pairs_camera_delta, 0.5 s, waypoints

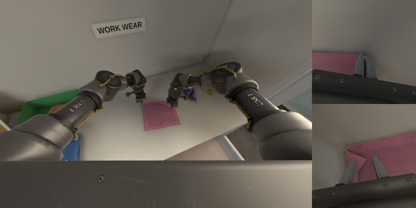R 122 11 844, -2 45 89, 17 88 -44, 42. L -124 -11 875, 0 56 83, 0 -83 56, 3. Base. Head 0 56. Camera 747, 0 -56 -83

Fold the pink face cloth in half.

R: position x=-2 y=+7 z=+16 rotation rx=-4.9 ry=+0.4 rz=-0.7 | L: position x=+0 y=+0 z=+0 rotation rx=+0.1 ry=+0.0 rz=+0.0 grip=-2 | base forward=+0 left=+0 turn_left=+0.0
